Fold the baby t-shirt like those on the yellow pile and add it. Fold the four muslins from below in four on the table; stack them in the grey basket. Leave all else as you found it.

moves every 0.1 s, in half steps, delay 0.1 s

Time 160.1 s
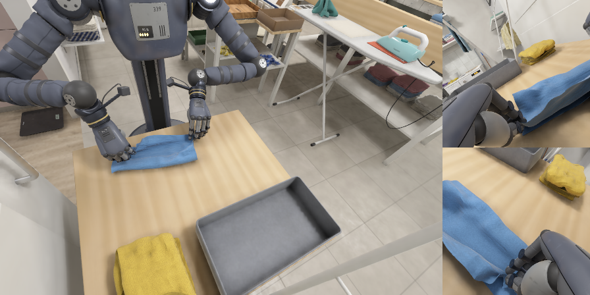C551 R438639353513596526551516415000t516537623i522549625m504545624r488547622l473549610e343606382 L487638376493588452476545586000t514453623i522449626m504451627r488453622l472451609e551614467

hold
R498502498t503532484i496479489m501493495r500502500l499501500 L503500504t506468481i497523489m501512493r500498500l500498500
R496502499t501516494i498495497m500506500r499511501l498508501 L503500505t503487493i498508496m500499497r499489501l498492501
R494500499t499492501i500516500m499522501r499520501l498522501 L502500508t501514501i499489500m500486499r499480500l498482501
R494500501t498481502i500522500m499526501r500523500l500525500 L504500507t501524502i500483501m500482500r500479500l500481500e507494503
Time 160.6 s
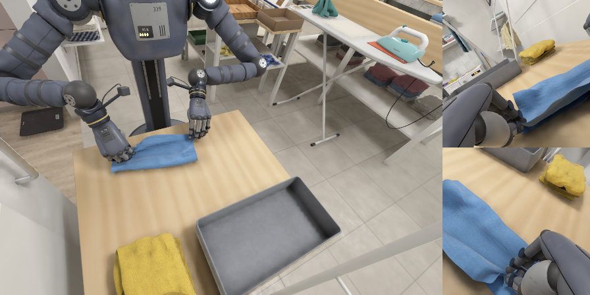C551 R438639354513596526551516415000t516539622i522552626m505550625r487554622l471554610e342606383 L487638377493588452476545586000t514453622i522447626m504448626r487447622l471446610e551614467

R496500501t499477502i499521499m500521500r501514499l502517499 L504498507t501528502i499481499m500484500
R498500502t499487501i499513500r501510499 L502498508t500516501i500488499m500489500r501493499l501492499
R496500501t500496500r500507499l501503499 L500498508t500505500i500496499l501495500
R496500501i500501500r500504500 L499498506m500498500
